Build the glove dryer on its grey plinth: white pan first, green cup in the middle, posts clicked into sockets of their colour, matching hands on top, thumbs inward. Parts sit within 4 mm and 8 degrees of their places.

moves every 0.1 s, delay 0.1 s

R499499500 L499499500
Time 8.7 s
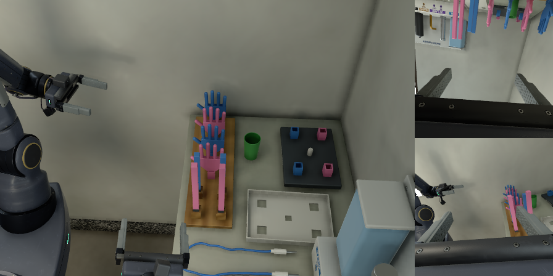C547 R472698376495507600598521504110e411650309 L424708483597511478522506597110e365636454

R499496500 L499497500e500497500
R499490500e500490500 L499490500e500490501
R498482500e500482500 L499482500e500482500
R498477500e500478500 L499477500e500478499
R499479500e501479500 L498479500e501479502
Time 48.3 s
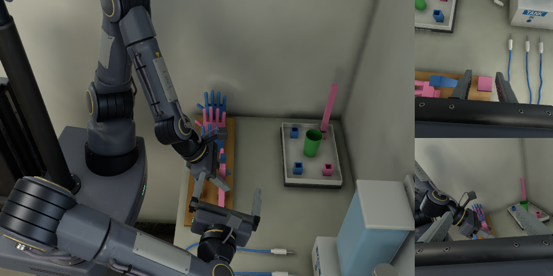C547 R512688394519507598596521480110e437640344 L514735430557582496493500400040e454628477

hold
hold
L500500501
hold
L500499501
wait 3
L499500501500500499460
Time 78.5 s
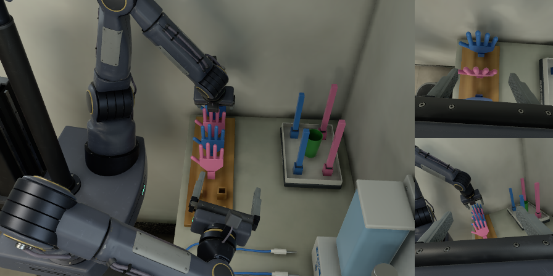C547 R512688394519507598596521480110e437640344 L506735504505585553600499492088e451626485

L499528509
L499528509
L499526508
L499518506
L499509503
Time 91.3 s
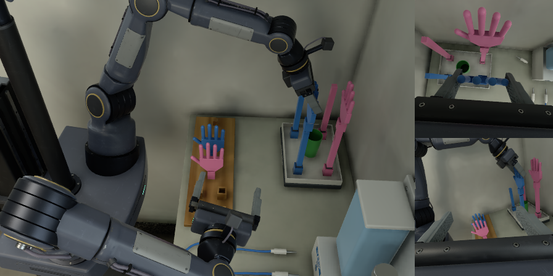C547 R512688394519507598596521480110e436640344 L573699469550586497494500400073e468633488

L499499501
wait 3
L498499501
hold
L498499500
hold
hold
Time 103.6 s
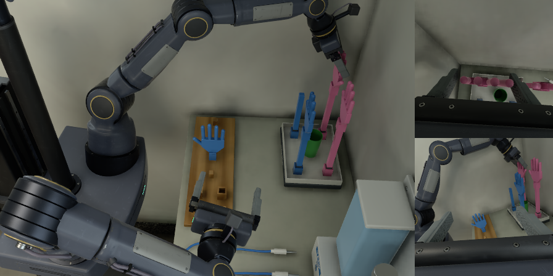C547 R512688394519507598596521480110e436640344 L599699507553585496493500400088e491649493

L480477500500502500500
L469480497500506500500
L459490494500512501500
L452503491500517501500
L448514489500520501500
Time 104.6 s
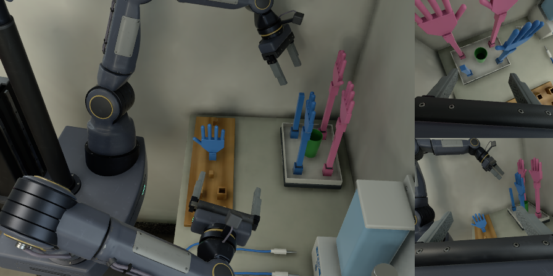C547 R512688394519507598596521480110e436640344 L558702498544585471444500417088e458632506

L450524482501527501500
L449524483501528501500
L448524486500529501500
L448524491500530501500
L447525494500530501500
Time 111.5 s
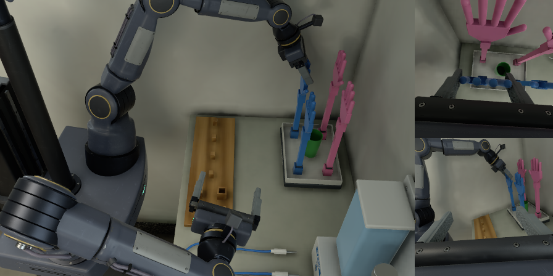C547 R512688394519507598596521480110e436640344 L576708508551586496493500400073e471635497

L499500500
hold
L499500500500500500515
hold
hold
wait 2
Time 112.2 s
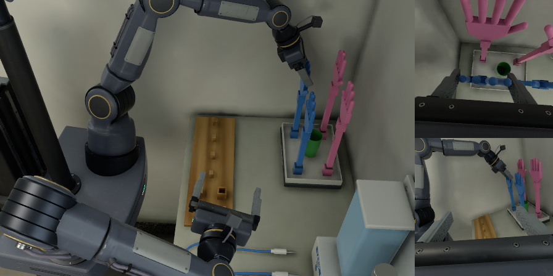C547 R512688394519507598596521480110e436640344 L575708508551586497493500400080e471635497

hold
L498497500
L494490500
L490480501
L483471500
L478465498500500499500
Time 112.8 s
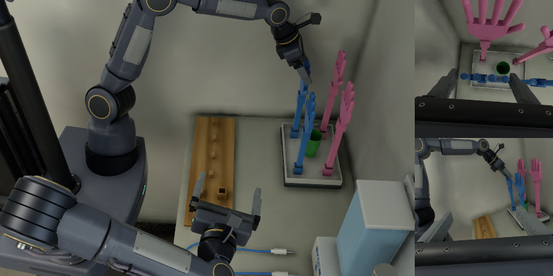C547 R512688394519507598596521480110e436640344 L574705508551586497493500400088e469634498

L472465498500500498500
L467465500500500497500
L465467503499500496500
L466470505499500496500
L473475505500500497500
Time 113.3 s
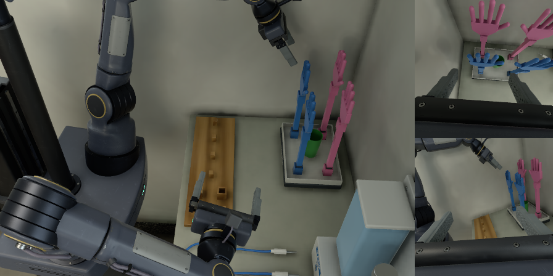C547 R512688394519507598596521480110e436640344 L559687508555584496493500400088e449629505

L480481503500500498500
L490491501
L496496500
hold
hold
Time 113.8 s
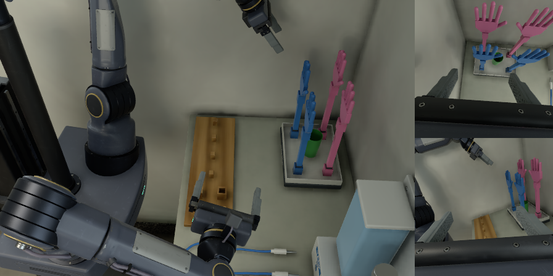C547 R512688394519507598596521480110e437640344 L551679510557582496493500400088e439629512

hold
hold
hold
hold
hold
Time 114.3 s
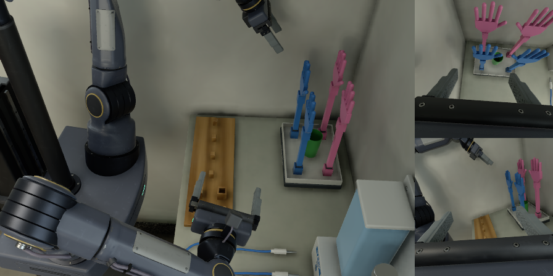C547 R512688394519507598596521480110e436640344 L551679510557582496493500400088e439629512

hold
hold
hold
hold
hold
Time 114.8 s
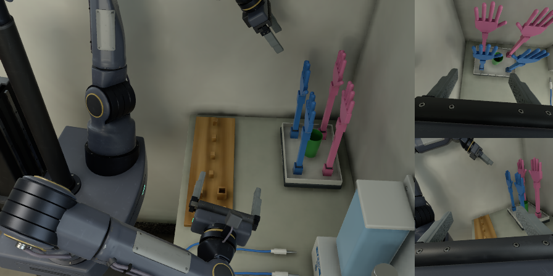C547 R512688394519507598596521480110e436640344 L551679510557582496493500400088e439629512

done
